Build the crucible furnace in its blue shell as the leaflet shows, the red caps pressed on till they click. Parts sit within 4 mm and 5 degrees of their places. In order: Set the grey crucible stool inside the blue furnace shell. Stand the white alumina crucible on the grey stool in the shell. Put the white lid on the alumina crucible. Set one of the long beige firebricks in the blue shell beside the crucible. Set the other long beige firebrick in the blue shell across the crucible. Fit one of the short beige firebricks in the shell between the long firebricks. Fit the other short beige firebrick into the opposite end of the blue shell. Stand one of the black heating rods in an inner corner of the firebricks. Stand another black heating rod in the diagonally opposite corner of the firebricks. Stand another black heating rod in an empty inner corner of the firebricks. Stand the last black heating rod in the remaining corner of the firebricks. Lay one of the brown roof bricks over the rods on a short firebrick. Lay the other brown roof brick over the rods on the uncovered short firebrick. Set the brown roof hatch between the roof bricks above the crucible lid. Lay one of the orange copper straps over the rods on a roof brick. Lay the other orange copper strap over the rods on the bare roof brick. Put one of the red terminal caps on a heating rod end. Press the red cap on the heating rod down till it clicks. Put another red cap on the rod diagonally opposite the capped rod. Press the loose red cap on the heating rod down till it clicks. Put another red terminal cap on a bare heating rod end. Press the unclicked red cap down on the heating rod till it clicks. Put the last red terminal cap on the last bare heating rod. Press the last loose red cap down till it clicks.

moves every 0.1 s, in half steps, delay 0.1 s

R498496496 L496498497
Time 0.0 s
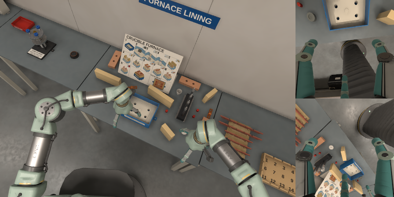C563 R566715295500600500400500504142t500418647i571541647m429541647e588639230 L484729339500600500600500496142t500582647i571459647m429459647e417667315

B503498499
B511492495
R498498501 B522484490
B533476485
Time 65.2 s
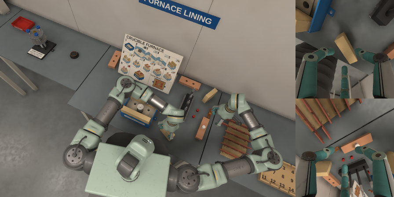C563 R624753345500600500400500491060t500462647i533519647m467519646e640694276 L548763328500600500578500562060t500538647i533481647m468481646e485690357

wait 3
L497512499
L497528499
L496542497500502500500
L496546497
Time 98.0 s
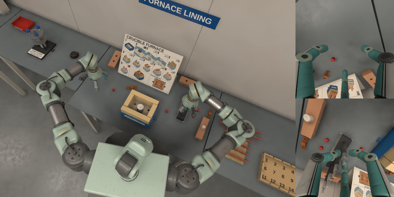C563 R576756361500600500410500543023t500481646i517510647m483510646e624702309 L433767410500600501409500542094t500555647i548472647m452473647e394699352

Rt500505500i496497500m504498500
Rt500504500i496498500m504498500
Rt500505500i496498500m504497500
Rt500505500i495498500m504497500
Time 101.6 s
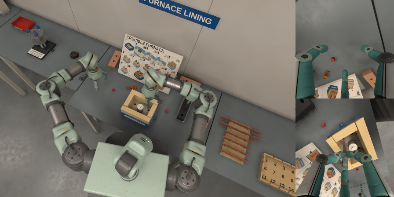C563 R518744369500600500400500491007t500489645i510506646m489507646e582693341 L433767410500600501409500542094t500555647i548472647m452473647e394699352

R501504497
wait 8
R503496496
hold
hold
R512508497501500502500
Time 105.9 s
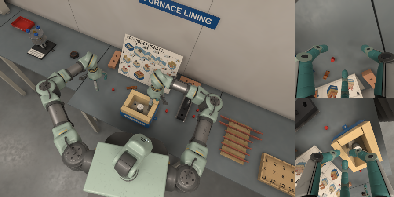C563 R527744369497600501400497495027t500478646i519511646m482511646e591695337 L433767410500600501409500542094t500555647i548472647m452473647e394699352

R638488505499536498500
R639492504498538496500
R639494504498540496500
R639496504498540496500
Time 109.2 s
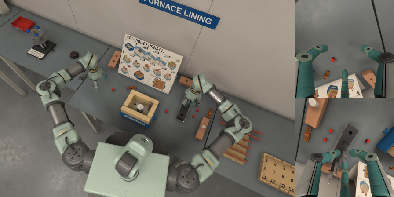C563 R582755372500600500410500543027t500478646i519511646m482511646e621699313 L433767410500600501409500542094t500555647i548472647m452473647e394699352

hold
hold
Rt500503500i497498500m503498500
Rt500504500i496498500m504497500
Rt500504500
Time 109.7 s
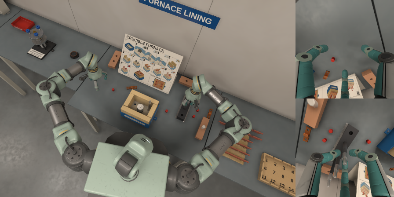C563 R582756372500600500410500543025t500480646i518510646m483510647e621700313 L433767410500600501409500542094t500555647i548472647m452473647e394699352

Rt500504500i496498500m504497500
Rt500504500i496498500m504498500
Rt500504500i496498500m504498500
Rt500504500i496498500m504498500
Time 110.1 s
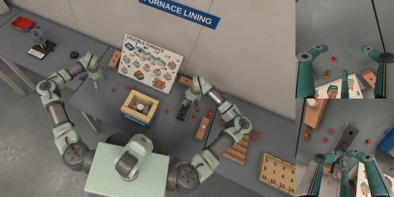C563 R582756372500600500410500543014t500485646i513508647m487507647e621700313 L433767410500600501409500542094t500555647i548472647m452473647e394699352

Rt500504500i496497500m505497500
Rt500504498i493496496m507496496
Rt500514492i481489487m519489487
Rt500523485i472484476m528484476
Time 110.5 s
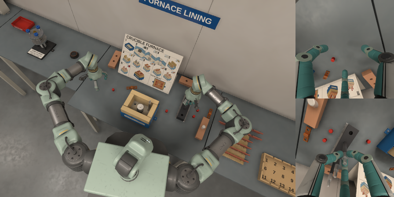C563 R582756372500600500410500543010t500487647i511506647m489506647e621700313 L433767410500600501409500542094t500555647i548472647m452473647e394699352

Rt500524484i470483475m530483475
Ri471483476
Rm529484476
R498494496
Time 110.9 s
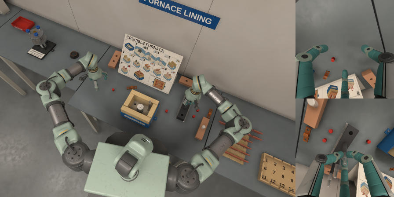C563 R582756372500600500410500543007t500488645i510506646m491505646e621700313 L433767410500600501409500542094t500555647i548472647m452473647e394699352

R498478496
R499460498
R501442497
R501430497
R498414496500496500500
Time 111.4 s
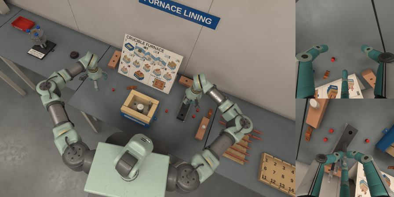C563 R582752372500600500410500543007t500488645i510506646m491505646e621698313 L433767410500600501409500542094t500555647i548472647m452473647e394699352

R495398498500492500500
R483382497498486501500
R471368496500482500500
R451366495500478500500
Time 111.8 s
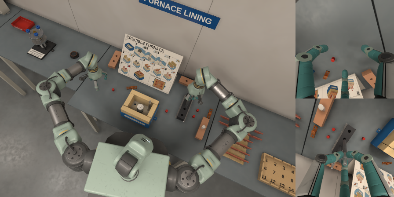C563 R581737372500600500408500540007t500488645i510506646m491505646e621689314 L433767410500600501409500542094t500555647i548472647m452473647e394699352

R433372494500476500500
R408390493500474500500
R390408493500474500500
R374432491500472500500i472482476
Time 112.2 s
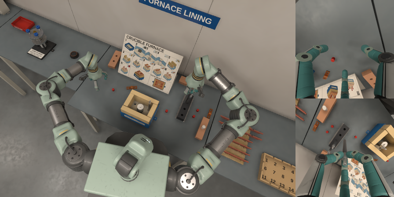C563 R572717371500600500404500528007t500488645i510506646m491505646e615675318 L433767410500600501409500542094t500555647i548472647m452473647e394699352

R363452492500470500500
R358474490500470500500e408490566
R353486490501470502500e406496563
R353494490501470502500e399502562
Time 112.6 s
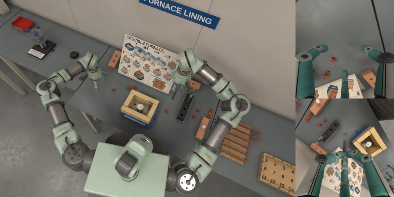C563 R551708371501600500401501512007t500488645i510506646m491505646e603668327 L433767410500600501409500542094t500555647i548472647m452473647e394699352

R353498490499470503500
R355504489499470503500
R355512489501470502500
R360524489501470502500
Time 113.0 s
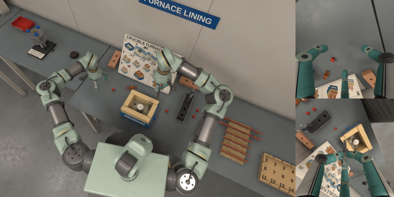C563 R528708370500600500400500496007t500488645i510506646m491505646e586668336 L433767410500600501409500542094t500555647i548472647m452473647e394699352

R367542490501472502500
R380566491500474500500
R396588492500474500500
R420610494501476502500
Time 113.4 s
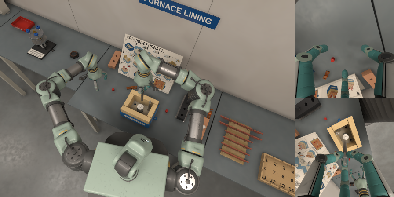C563 R506714369500600500402500480007t500488645i510506646m491505646e569671343 L433767410500600501409500542094t500555647i548472647m452473647e394699352

R444620494501480502500
R469618495501484502500
R486604493i472481476m529485476e488584508 Le506500504
R496584495
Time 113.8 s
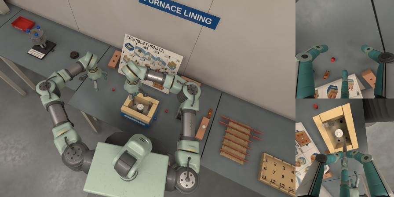C563 R494732368500600500405500468007t500488645i510506646m491505646e561683346 L433767410500600501409500542094t500555647i548472647m452473647e394699352

R500562496
R501536497
hold
R503504496
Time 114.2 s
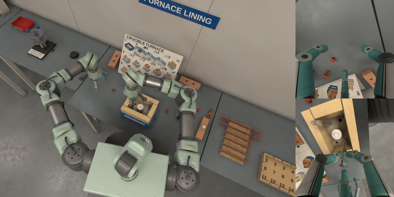C563 R494744368500600500406500466007t500488645i510506646m491505646e560693346 L433767410500600501409500542094t500555647i548472647m452473647e394698352

hold
R503498496
hold
hold
hold
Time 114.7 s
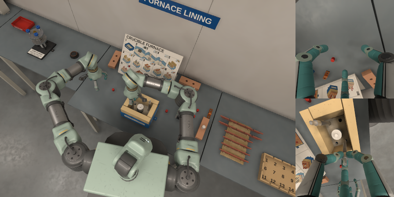C563 R494745368500600500406500466007t500488645i510506646m491505646e561694346 L433767410500600501409500542094t500555647i548472647m452473647e394698352

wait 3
R503496496
hold
hold
R494508496
R487520495503500501500
R484528494
R488526494
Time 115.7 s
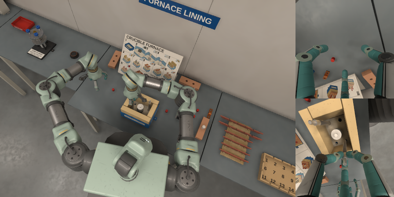C563 R493746368499600500406500466007t500488645i510506646m491505646e560694346 L433767410500600501409500542094t500555647i548472647m452473647e394698352

R494524496
R498524496
R501528497
R501528497
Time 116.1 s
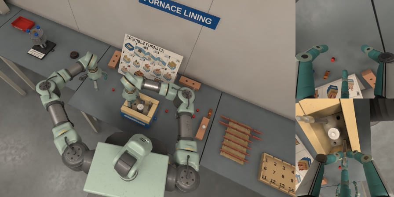C563 R491751368499600501406500466007t500488645i510506646m491505646e559698346 L433767410500600501409500542094t500555647i548472647m452473647e394698352

R501522497
hold
hold
hold
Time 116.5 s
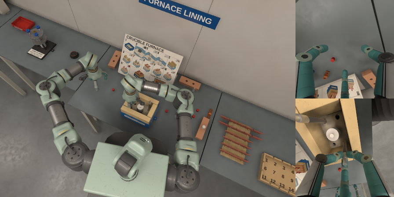C563 R491755368499600501406500466007t500488645i510506646m491505646e559701346 L433767410500600501409500542094t500555647i548472647m452473647e394698352

hold
Rt500512494i485489490m516491490
Rt500499500i499500500m501500500
Rt500499500i501501500m499501500
Rt500498500i502501500m498501500
Rt500497499i503501499m497502499
Rt500494500i505503500m493504500
Rt500493500i505503500
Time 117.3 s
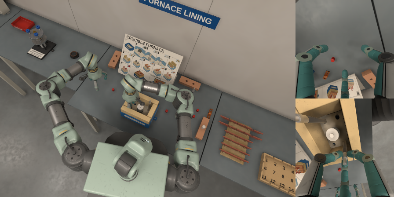C563 R491755368499600501406500466014t500485646i513508646m488507646e559701346 L433767410500600501409500542094t500555647i548472647m452473647e394698352

Rt500496501
hold
hold
R502488499
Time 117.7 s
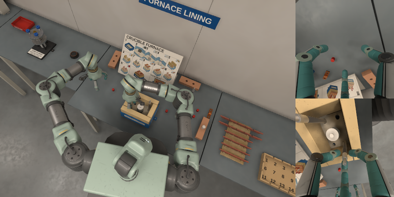C563 R491755368499600501406500466026t500479646i518510646m482510646e559701346 L433767410500600501409500542094t500555647i548472647m452473647e394698352

R502468499
R511442499
R522422500
R553424504500504500500
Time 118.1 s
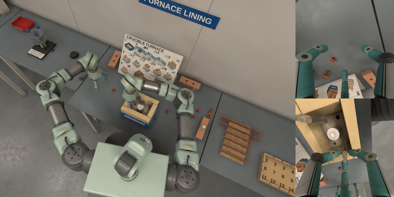C563 R491752368499600501406500466026t500479646i518510646m482511646e559698346 L433767410500600501409500542094t500555647i548472647m452473647e394698352

R587442511500510500500
R619466516500516500500
R637484519500520500500
R642492519500522500500
